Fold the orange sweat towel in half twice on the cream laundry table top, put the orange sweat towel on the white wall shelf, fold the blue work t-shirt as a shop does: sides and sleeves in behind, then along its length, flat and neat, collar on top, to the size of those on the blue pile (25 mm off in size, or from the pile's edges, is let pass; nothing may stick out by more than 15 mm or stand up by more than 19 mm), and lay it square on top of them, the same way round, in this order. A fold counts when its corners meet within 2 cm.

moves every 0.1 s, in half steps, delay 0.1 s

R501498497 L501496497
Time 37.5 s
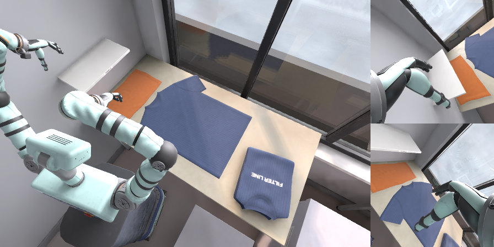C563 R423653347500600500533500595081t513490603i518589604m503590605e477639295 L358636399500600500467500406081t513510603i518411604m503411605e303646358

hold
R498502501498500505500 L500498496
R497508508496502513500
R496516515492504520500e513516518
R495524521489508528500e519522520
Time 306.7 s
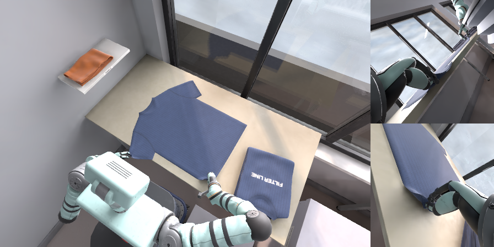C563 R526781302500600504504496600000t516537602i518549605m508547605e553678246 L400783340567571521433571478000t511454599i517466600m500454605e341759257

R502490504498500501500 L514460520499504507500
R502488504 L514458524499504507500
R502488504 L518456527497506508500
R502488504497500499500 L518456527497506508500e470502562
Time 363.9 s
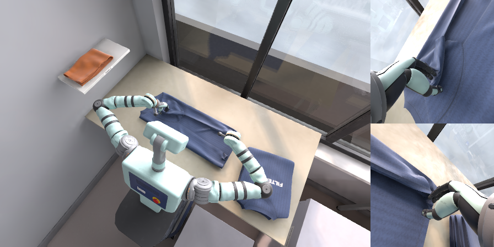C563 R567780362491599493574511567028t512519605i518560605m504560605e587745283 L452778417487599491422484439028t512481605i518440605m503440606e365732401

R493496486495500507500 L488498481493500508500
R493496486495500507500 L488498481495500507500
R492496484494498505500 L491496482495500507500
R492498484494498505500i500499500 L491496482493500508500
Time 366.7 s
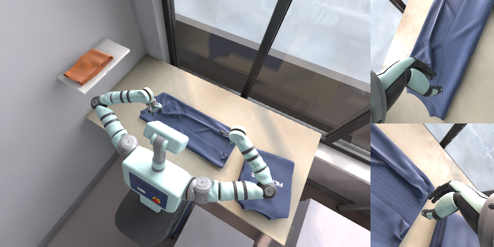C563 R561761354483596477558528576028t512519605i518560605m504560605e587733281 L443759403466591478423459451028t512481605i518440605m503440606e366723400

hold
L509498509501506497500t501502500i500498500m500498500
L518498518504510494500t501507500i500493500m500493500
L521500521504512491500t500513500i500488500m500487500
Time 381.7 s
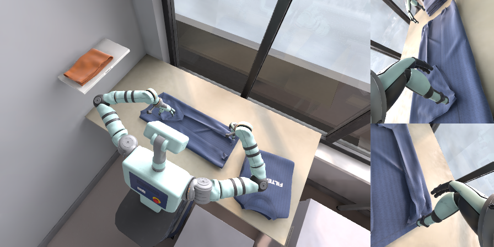C563 R563763369498599486497514599069t512498605i518580606m503580606e586752292 L460762403486599500401486500074t513504605i518417605m503418605e370722402

R500504518506472499500e487536527
R498504519506472499500
R499498498500500500500
hold
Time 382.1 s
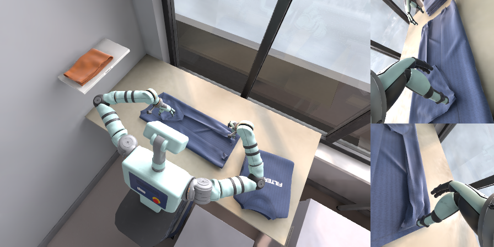C563 R563764372501599488483512598069t512498605i518580606m503581606e584757295 L460762403486599500401486500074t513504605i518417605m503418605e370722402

hold
R499496498 L499496498
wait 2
Re505482493
Re513450476
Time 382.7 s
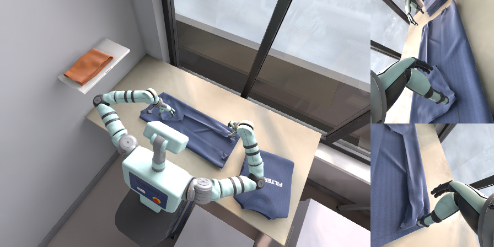C563 R563764372501599488483512598069t512498605i518580606m503581606e585755294 L460762403486599500401486500074t513504605i518417605m503418605e370722402

Re513430467
Re507424470
Re504428471
Re499432480
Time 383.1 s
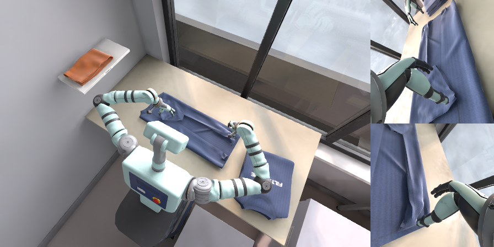C563 R563764372501599488483512598069t512498605i518580606m503581606e587743288 L460762403486599500401486500074t513504605i518417605m503418605e370722402

Re496438484
Re494444492
Re494448492
Re491452496 Le504504503
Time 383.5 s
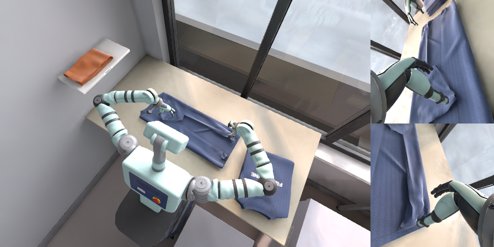C563 R563765372501599488483512598069t512498605i518580606m503581606e586728284 L460762403486599500401486500074t513504605i518417605m503418605e370722402

Re488454499
Re488458504
Re489462501
hold
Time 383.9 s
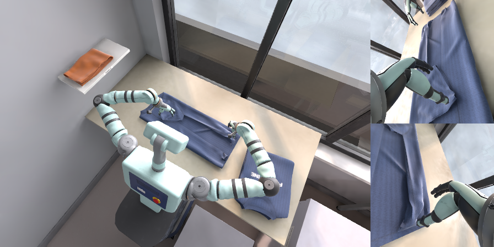C563 R563764372500599488483512598069t512498605i518580606m503581606e584718283 L460762403486599500401486500074t513504605i518417605m503418605e370722402

hold
hold
hold
R498498505502494499500
R498498510503486501500
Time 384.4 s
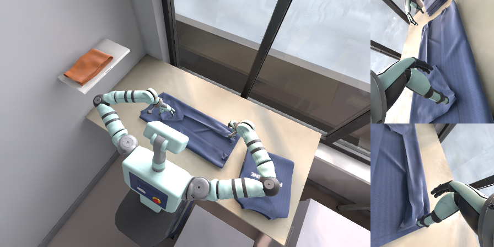C563 R563764372501599488483511598069t512498605i518580606m503581606e583715283 L460762403486599500401486500074t513504605i518417605m503418605e370722402

R497498513504482503500
R498500514505482502500
R498502514505482502500
R498504514505480502500
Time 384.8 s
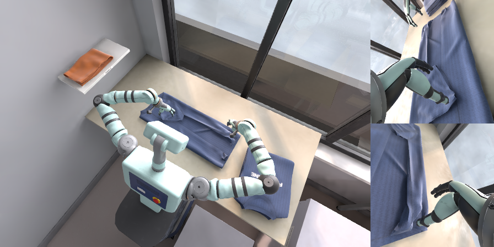C563 R563765375501600491471509595069t512498605i518580606m503581606e583716285 L460762403486599500401486500074t513504605i518417605m503418605e370722402

R498506514504478500500
R498506514505478502500
R498508514505478502500
R499510512505478502500
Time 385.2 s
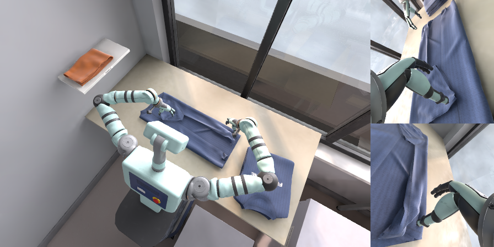C563 R563767379500600495456505590069t512498605i518580606m503581606e584719289 L460762403486599500401486500074t513504605i518417605m503418605e370722402

R498514510505478502500
R498514510505478502500
R500516509505478502500
R499518507505480502500
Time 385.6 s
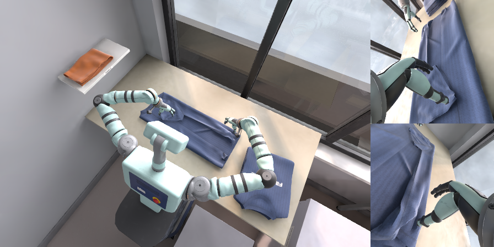C563 R563770382499600498441501581069t512498605i518580606m503581606e585723292 L460762403486599500401486500074t513504605i518417605m503418605e370722402

R499520507504482500500
R499524507503482501500
R498534505504486503500
R499542503504488503500e500522518
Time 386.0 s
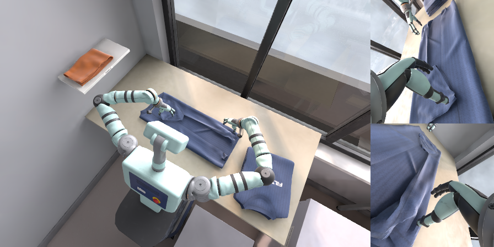C563 R563776384498600501429497570069t512498605i518580606m503581606e585729296 L460762403486599500401486500074t513504605i518417605m503418605e370722402

R500526500
R497506499
hold
R498496496
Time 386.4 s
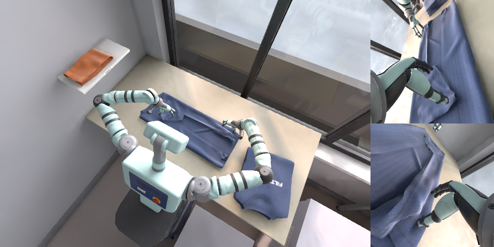C563 R563782385497600503426496567069t512498605i518580606m503581606e585730297 L460762403486599500401486500074t513504605i518417605m503418605e370722402

hold
R496498493
R492498488
R491496487499500498500
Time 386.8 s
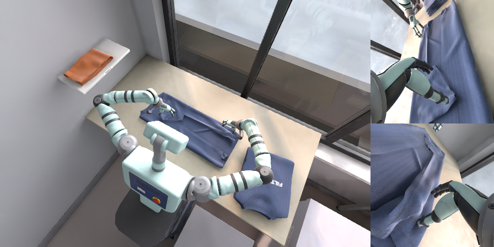C563 R562782384497600503426496567069t512498605i518580606m503581606e585730297 L460762403486599500401486500074t513504605i518417605m503418605e370722402

R490496485
R490498485
R491498487
R493496486
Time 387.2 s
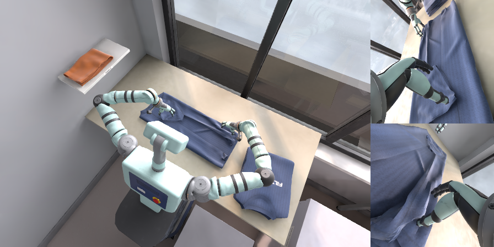C563 R560782381498600502426497567069t512498605i518580606m503581606e585729294 L460762403486599500401486500074t513504605i518417605m503418605e370722402

R493496486
R491496487
R490496485
R492496484
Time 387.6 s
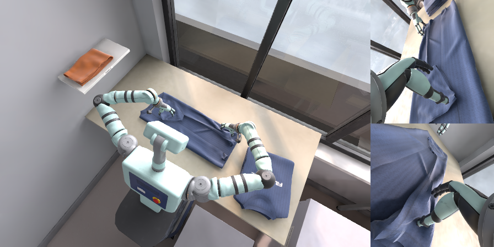C563 R559782379498600502426497567069t512498605i518580606m503581606e586728292 L460762403486599500401486500074t513504605i518417605m503418605e370722402

R493496486
R491496487
R491496487
R496496491
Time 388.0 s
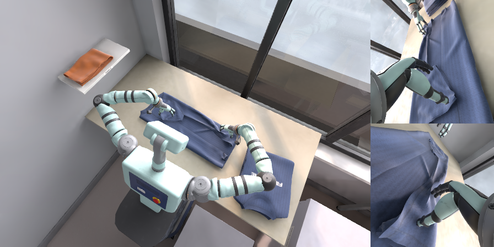C563 R557781376498600502426497567069t512498605i518580605m503581606e586728289 L460762403486599500401486500074t513504605i518417605m503418605e370722402

hold
hold
hold
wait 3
R492486488500502500500
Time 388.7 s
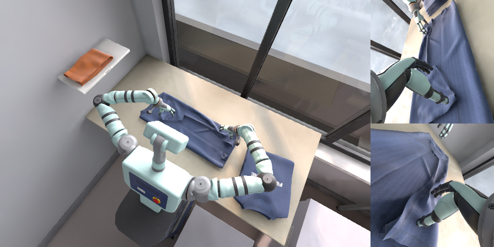C563 R557781375498600502426497567069t512498605i518580605m503581606e586727288 L460762403486599500401486500074t513504605i518417605m503418605e370722402

R485474479499504498500
R488468479496510497500
R493468486496514497500
R499468489496514497500
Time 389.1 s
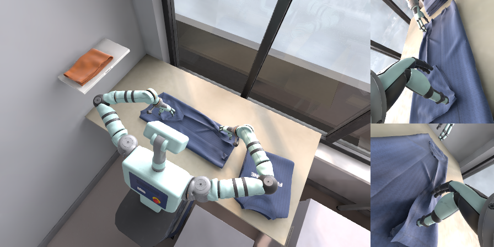C563 R555777372499600501429499570069t512498605i518580605m503581606e586725285 L460762403486599500401486500074t513504605i518417605m503418605e370722402

R500468491496514497500
R500468491496514496500
R501468488496514496500
R502468490497516499500
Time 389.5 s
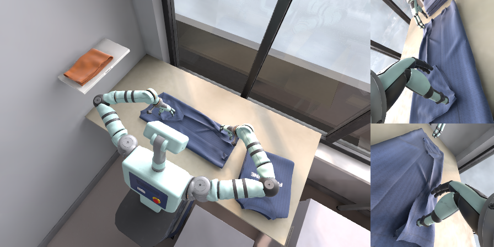C563 R555771370502600498437503578069t512498605i518580606m503581606e585721282 L460762403486599500401486500074t513504605i518417605m503418605e370722402

R502468490497516499500
R504468489497516499500
R505468488497514499500
R505470488499514498500
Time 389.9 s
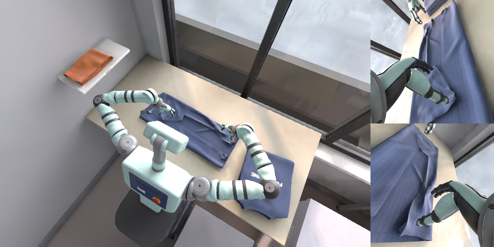C563 R556764368503600496447505585069t512498605i518580606m503581606e584718279 L460762403486599500401486500074t513504605i518417605m503418605e370722402

R505470488499516498500
R505468488497516499500
R505470488497514499500
R504482494500508500500
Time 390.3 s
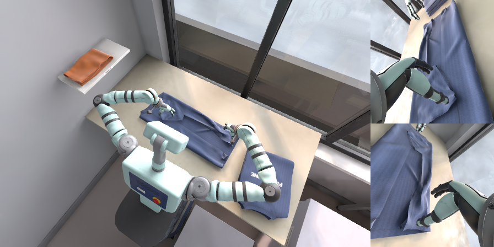C563 R557758365503600494458507590069t512498605i518580606m503581606e583716276 L460762403486599500401486500074t513504605i518417605m503418605e370722402

R501492497
hold
hold
R488498499500494500500t500502500i500498500m500498500 L497498504501494497500t500498500i500503500m500503500
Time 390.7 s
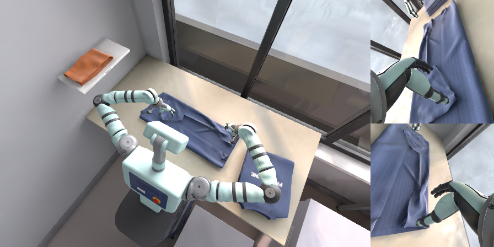C563 R558756365503600494461507592069t512498605i518580606m503581606e583716275 L460762403486599500401486500074t513504605i518417605m503418605e370722402

R476498501501486502500t500507500i500492500m500492500 L496498509501490497500t500492500i500508500m500508500
R472498503501482502500t500511500i500489500m500488500 L494498510501488497500t500489500i500512500m500512500
R472500503501480502500t500511500i500489500m500488500 L495498512503486496500t500490500i500511500m500512500
R470502502504478503500t500510500i500489500m500488500e500498518 L495500512502484495500t500490500i500512500m500512500
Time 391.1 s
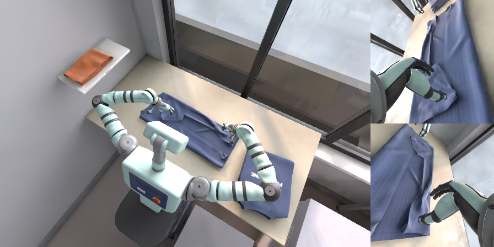C563 R553756365502600494451506587052t512506605i518571606m504571606e583716277 L459762405488599499401488493055t513495605i518427605m503428605e368722401

R470504502504478503500t500510500i500488500m500488500 L495502512502484495500t500490500i500512500m500512500
R470504502501478502500t500510500i500488500m500487500 L495502512503484496500t500491500i500512500m500512500
R472506503501476502500t500510500i500488500m500489500 L495502512502484495500t500490500i500513500m500512500
R472510503504476503500t500511500i500494500m500494500 L495506512502484495500t500489500i500506500m500505500
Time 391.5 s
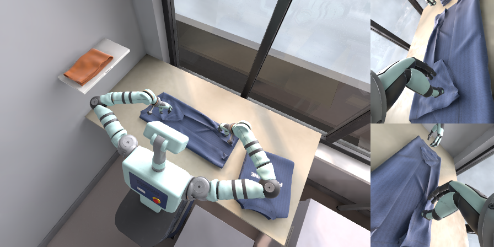C563 R547758366502600496437504577025t512518605i518557606m504556606e583716281 L458763408492600500402492480029t513484605i518442606m503442605e366721399

R471512501502476504500t501504499i500496499m500497499 L494506510502482495500i500504500m500503500
R473512500502474504500t502516495i499488496m500493497 L494508510503482496500t501490497i500508497m500505498
R474514502504474503500t500502500i500499500m500499500 L495510512503482496500t500498500i500502500m500503500
R476516501504476503500t501510497i500495498m500497499 L495510512502482495500t500494498i500503499m500502499
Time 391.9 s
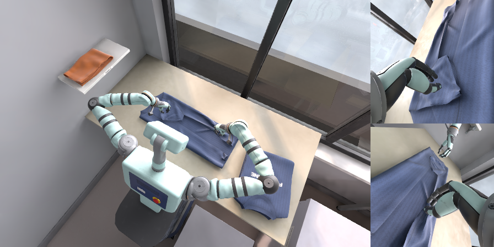C563 R541761367500600498423501564003t514531603i517546604m504548604e584718285 L457766411496600500406496467010t513472604i518451604m503449605e364721397

R478518500501476502500t499495502i501505502m500502501 L494510510502482495500t501484494i499509496m500504498
R478520500501474502500t499496501 L493512508502482495500t499500500i500500501m501500500
R478522500502474504500m500502501 L494514510502482495500t500495498i500503499m500502499
R480522501502476504500i500501500 L495516507503484496500t499507503i501495502m500498502
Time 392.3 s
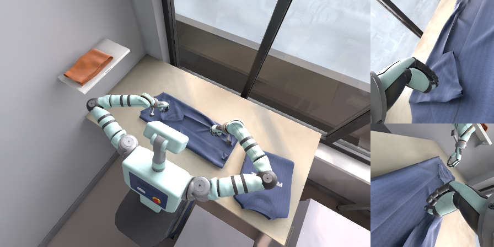C563 R536766367498600500412499547008t513529604i518550606m504550605e584721290 L456769414500600501411500454001t513466602i517453604m504451604e362722396

R484522499503478501500 L496516506503484496500
R486524498503478501500 L495514507502484495500m500498501
R486524498502478504500 L494516505502486495500
R486528498501484502500e499514521 L496522504501492497500
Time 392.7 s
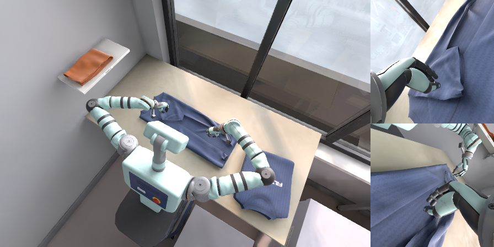C563 R532772368497600501405497531010t513528604i518550605m504550605e585725295 L455773416503600502418504444009t512471604i518450605m503450605e361722395

R488534499502490499500 L496530504
R491542500 L497536504
R492546497 L499536503
R496528497 L498520501
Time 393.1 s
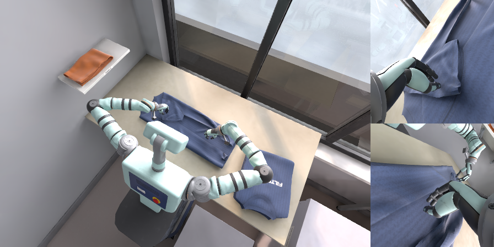C563 R530781368496600501403496525010t513528604i518550605m504550605e585729298 L455781417504600502419504442009t512472605i518450605m503449605e361724396

L497504499
hold
hold
R499498498
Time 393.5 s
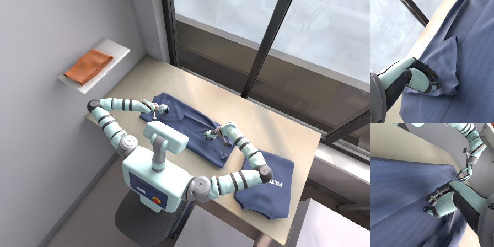C563 R530783368496600501403496525010t513528604i518550605m504550605e585730299 L454782417504600502419504442009t512472605i518450605m503449605e361725396

Lt501501500
L501498497
R499498498499498503500
L499500498
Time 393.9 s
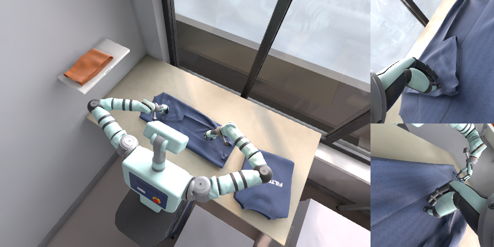C563 R530783368496600501403496525010t513528604i518550605m504550605e585731299 L455783417504600502419504442010t513472604i518450605m503449605e361725396

R499500498
hold
hold
R499498498
R499500498
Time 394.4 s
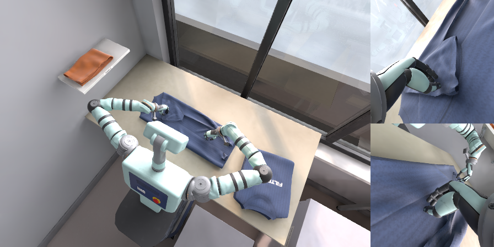C563 R530784368495600501403495524010t513528604i518550605m504550605e585731299 L455783418504600502419504442010t513472604i518450605m503449605e361726396

L499500498i500499500
R497498499 Lt500501500
R491498496500502500500 L503498510500504500500
R486500494 L507498523500508500500m500500501
R481500494500504500500t500501501 L511498530502510499500
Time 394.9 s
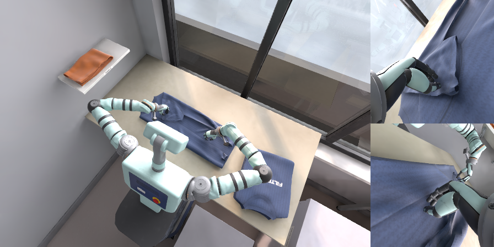C563 R529784367495600501403495525010t512528604i518550605m504550605e585731299 L455783418503600502418504443010t513472604i518449605m503450605e361726397

R478498491500506500500 L511498535502512499500
R475500490500506500500 L512498538500514500500t499499500i499499500m500499500
R473500491500506500500t502501500 L514498538500514500500
R471500492500508500500 L517498538502514499500
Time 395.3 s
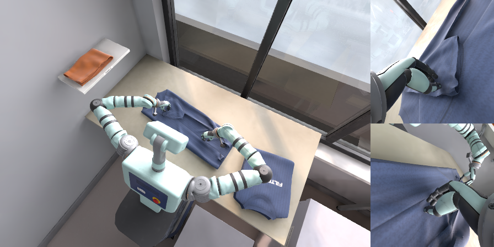C563 R524784366496600501404496528010t511528605i518550605m504550605e585731299 L457783426504600502413504451011t513473604i518449605m503450605e364728399

R468500494501510502500 L517498538502516499500
R465498493501510502500 L519498538502516499500m500499500
R462498492500510500500 L521498538502516499500i501500500
R461500493500510500500 L523498538500518500500
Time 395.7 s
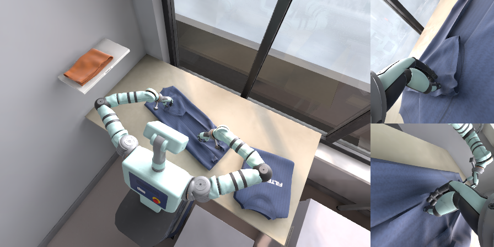C563 R518784365496600501406495535009t513528605i518550605m504550605e584730300 L461783435504600502408504461011t513472604i517449605m503450605e368731403

R462500495501512502500t501500499 L521498534500518500500
R475498495 L514498520502510499500
Li500500501m500499501
hold
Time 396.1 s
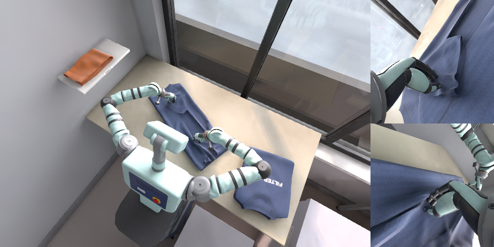C563 R510784364496600502409495542009t513528604i518550605m504550605e583728303 L466783442504600501404504472011t513472604i518449605m503449605e374735407

R499498498 Lt500499500
hold
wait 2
R499500498499502498500 L502500499500502500500i500499500
R499502498 Lt500499500i500499499
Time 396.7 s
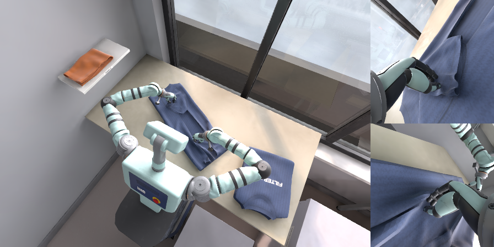C563 R510784364495600502409495542010t513528604i518550605m504550605e583728303 L466783442504600501404504472010t513472605i518450606m503449606e374735407

R499502498502500499500t500500501
Lm500500499
Rm500501500 L499502498
R492504497500502500500 L504502504500502500500
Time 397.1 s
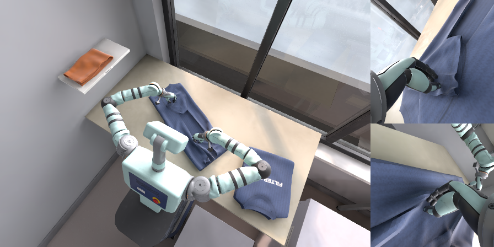C563 R510784364496600502409496542009t513528605i518550605m504550605e583728303 L466783442504600501404504473010t513472605i518449605m503449605e374735407

R473504495500508500500 L516500519500510500500
R458504496498512501500i499501500 L525500528500516500500i500500501m500499501
R452502497498514501500t502501500 L528500529502520499500t499499500
R448502495500516500500 L528500524502520499500
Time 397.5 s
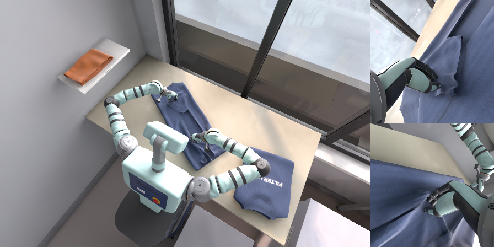C563 R505784363497600502412496547010t511527605i518550605m504551605e582727307 L469783446504600501402504480010t513472605i518449605m504449605e379737410

R448502495501516502500 L529500519500518500500
R446500495501514502500 L530500516500518500500
R446500495501516502500t503501499i501500500 L529500514503520501500
R445502496501516502500 L530500510503520501500
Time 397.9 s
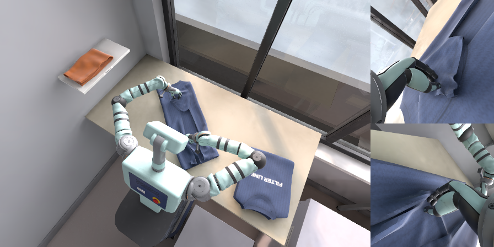C563 R494784363497600502418497557011t512528605i517551605m504551605e578725316 L476783451504600500400504496010t512472605i518450606m504449605e388741414

R445500496501516502500 L530500505502520499500m500500501
R445500496500516500500i500500501 L530500501500518500500
R445500498500516500500t501500500 L530500496500518500500t500500499
R448500499501518502500t500504499i500498499m500499499 L530500494502518499500
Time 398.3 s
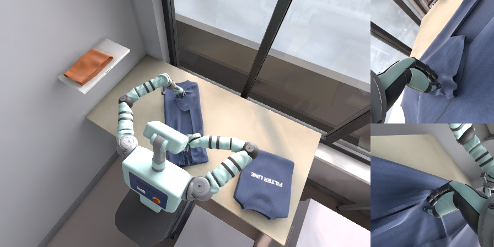C563 R483784362498600502426497567010t514528604i518551605m504551605e571725327 L482783453504600499401504511010t512472605i518450606m504449606e398744416

R448500499503518501500t500508498i500495498m500497499 L529500490502518499500m500500499
R450500498503516501500t500508498 L528500488500518500500i500499500
R451500500500516500500 L526500485501518502500t501499500
R453500501500516500500t500502500 L525498483501516502500i500498500
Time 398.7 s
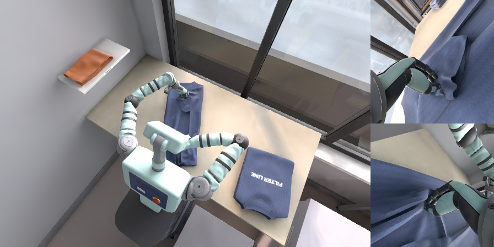C563 R471784363498600503435496576001t514534603i518546604m504548604e560725339 L488783451505600499403505525010t512473604i518450605m504450605e406745417

R455500500501514502500t500499501i500501501 L524498481500516500500m500499501
R460500500501514502500t500498501 L524500477500516500500
R462500501500514500500t500497501i500502501m500501501 L522500478502514499500
R463500503500514500500m500500501 L520498477500514500500
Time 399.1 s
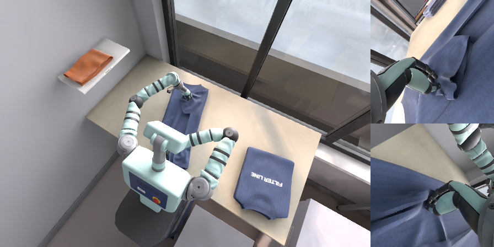C563 R462784363498600503444496583000t513534603i517546604m504547604e548724347 L494783448504600498407505538010t512472604i518449605m504449605e413746417

R466502504502514499500m500500501 L520500477500514500500
R470502502502512499500 L518500478501512502500t501498500
R474502502501510502500t500498501 L517500476501510502500
R480502501501508502500 L513500482500508500500i499499500m499499500
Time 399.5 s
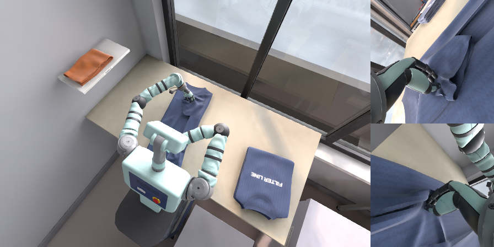C563 R454784364499600504453496588001t513533603i517546605m504547605e537721352 L498783443504600498412505547010t512472604i518449605m504449605e418746416

R491502500500504500500 L506500490
R497502499
hold
Lt501500500
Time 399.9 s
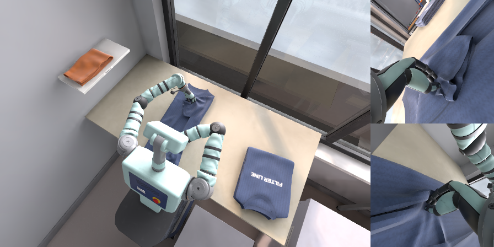C563 R452784365499600504457496590002t512532604i517547605m504547605e533720353 L500783441504600498414505551010t512471604i517449605m503449605e419746416

Li501500500m501500500
Li501500501
R500502500500504500500 L503500496501504502500
R498502501500506500500 L504502496501508502500t502500501
R498502501500508500500 L506502495500510500500
R499504503500508500500 L507502496500512500500t501499500
